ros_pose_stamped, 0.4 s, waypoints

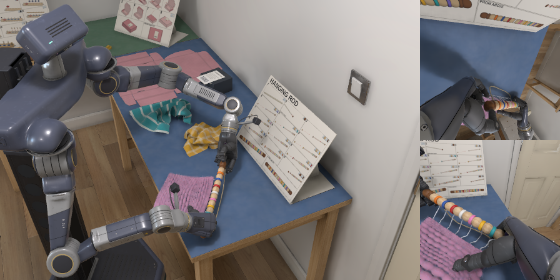R 486 -93 788, 1 59 -81, 100 3 4, 32, tips 60 -13 115, 25 33 86, 5 35 74, -11 37 61, -16 24 67. L 522 92 874, -26 -96 -6, -18 -1 98, 18, tips 17 -24 107, 17 -69 108, 7 -44 74, -10 -40 66, -22 -39 59. Base. Camera 642 -1079 1953, -11 77 -63, 99 12 -2
right_pose: {position: {x: 0.4856, y: -0.0931, z: 0.7884}, orientation: {x: -0.657, y: -0.688, z: -0.227, w: 0.208}}
right_gripper: {position: 0.0321}
right_thumb: {thumb_x: 0.0597, thumb_y: -0.0130, thumb_z: 0.1152}
right_index: {index_x: 0.0246, index_y: 0.0330, index_z: 0.0860}
right_middle: {middle_x: 0.0052, middle_y: 0.0352, middle_z: 0.0736}
right_ring: {ring_x: -0.0111, ring_y: 0.0371, ring_z: 0.0612}
right_little: {little_x: -0.0158, little_y: 0.0243, little_z: 0.0669}
left_pose: {position: {x: 0.5222, y: 0.0916, z: 0.8739}, orientation: {x: 0.710, y: -0.156, z: -0.033, w: 0.686}}
left_gripper: {position: 0.0178}
left_thumb: {thumb_x: 0.0170, thumb_y: -0.0237, thumb_z: 0.1065}
left_index: {index_x: 0.0171, index_y: -0.0694, index_z: 0.1080}
left_middle: {middle_x: 0.0066, middle_y: -0.0436, middle_z: 0.0745}
left_ring: {ring_x: -0.0095, ring_y: -0.0403, ring_z: 0.0661}
left_little: {little_x: -0.0216, little_y: -0.0393, little_z: 0.0594}
base: {forward: 0.0000, left: 0.0000, turn_left: 0.000}

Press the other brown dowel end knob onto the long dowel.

right_pose: {position: {x: 0.4857, y: -0.0931, z: 0.7886}, orientation: {x: -0.657, y: -0.688, z: -0.228, w: 0.208}}
right_gripper: {position: 0.0309}
right_thumb: {thumb_x: 0.0596, thumb_y: -0.0131, thumb_z: 0.1159}
right_index: {index_x: 0.0249, index_y: 0.0310, index_z: 0.0843}
right_middle: {middle_x: 0.0051, middle_y: 0.0351, middle_z: 0.0731}
right_ring: {ring_x: -0.0115, ring_y: 0.0418, ring_z: 0.0607}
right_little: {little_x: -0.0131, little_y: 0.0242, little_z: 0.0658}
left_pose: {position: {x: 0.5223, y: 0.0917, z: 0.8743}, orientation: {x: 0.710, y: -0.156, z: -0.033, w: 0.686}}
left_gripper: {position: 0.0112}
left_thumb: {thumb_x: 0.0173, thumb_y: -0.0276, thumb_z: 0.1065}
left_index: {index_x: 0.0176, index_y: -0.0616, index_z: 0.1080}
left_middle: {middle_x: 0.0067, middle_y: -0.0432, middle_z: 0.0739}
left_ring: {ring_x: -0.0096, ring_y: -0.0404, ring_z: 0.0657}
left_little: {little_x: -0.0212, little_y: -0.0393, little_z: 0.0587}
base: {forward: 0.0002, left: 0.0001, turn_left: 0.000}
